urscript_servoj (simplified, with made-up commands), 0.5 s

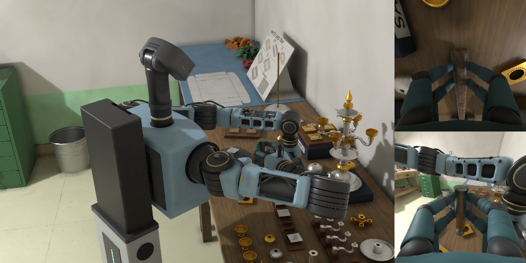R joints 102 71 -130 130 -140 -27 -61, 400 -52 185, 26 97 -2, 97 -26 2, 14, tips 18 -14 131, 19 17 130, -19 16 130, -19 -15 130. L joints 76 -6 -80 49 67 -91 24, 546 -35 24, 5 8 -100, -87 49 0, 19, tips 19 17 130, 19 -18 130, -19 -16 131, -19 18 130. Torso joints 588. Base. Camera -583 -1059 967, 52 73 -45, 79 -61 -6
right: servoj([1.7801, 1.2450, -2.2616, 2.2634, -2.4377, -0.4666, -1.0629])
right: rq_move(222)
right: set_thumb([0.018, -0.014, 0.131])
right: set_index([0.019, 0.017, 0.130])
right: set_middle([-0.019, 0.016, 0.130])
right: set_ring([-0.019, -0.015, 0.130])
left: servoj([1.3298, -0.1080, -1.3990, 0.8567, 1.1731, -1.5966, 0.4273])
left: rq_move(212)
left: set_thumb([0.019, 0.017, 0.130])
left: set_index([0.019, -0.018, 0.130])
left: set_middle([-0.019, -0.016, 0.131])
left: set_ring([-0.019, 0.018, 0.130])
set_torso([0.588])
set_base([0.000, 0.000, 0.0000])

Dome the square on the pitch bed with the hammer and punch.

right: rq_move(255)
right: set_thumb([0.018, 0.014, 0.115])
right: set_index([0.019, -0.025, 0.101])
right: set_middle([-0.019, -0.028, 0.096])
right: set_ring([-0.020, 0.028, 0.097])
left: servoj([1.3178, -0.1168, -1.4099, 0.8429, 1.1591, -1.5847, 0.4280])
left: rq_move(246)
left: set_thumb([0.019, -0.013, 0.114])
left: set_index([0.018, 0.027, 0.096])
left: set_middle([-0.020, 0.029, 0.094])
left: set_ring([-0.020, -0.030, 0.088])
set_base([0.000, 0.000, -0.0001])
